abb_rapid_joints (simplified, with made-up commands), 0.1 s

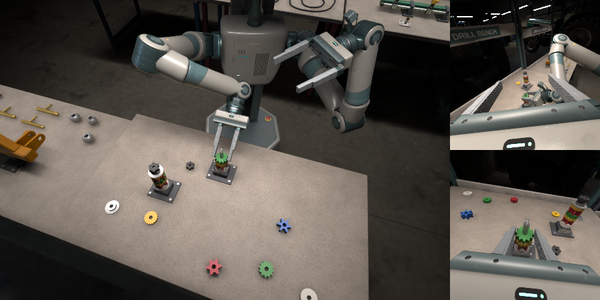R joints 121 22 -120 132 -129 95 130, 630 -152 125, 82 -27 -50, -32 -95 0, 50. L joints 76 17 -7 119 -95 96 18, 527 50 420, 34 -90 -26, -93 -36 1, 128. Torso joints 447. Base. Camera 1107 -151 872, -56 1 -83, 2 100 0
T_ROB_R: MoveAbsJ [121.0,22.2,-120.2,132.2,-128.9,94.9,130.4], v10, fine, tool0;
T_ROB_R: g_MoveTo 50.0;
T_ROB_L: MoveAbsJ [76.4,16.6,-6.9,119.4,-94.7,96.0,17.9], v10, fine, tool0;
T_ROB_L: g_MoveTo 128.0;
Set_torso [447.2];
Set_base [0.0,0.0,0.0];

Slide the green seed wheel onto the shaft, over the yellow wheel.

T_ROB_R: MoveAbsJ [119.9,22.1,-120.6,132.4,-130.1,95.2,130.9], v60, fine, tool0;
T_ROB_R: g_MoveTo 44.0;
Set_base [0.1,0.0,0.0];
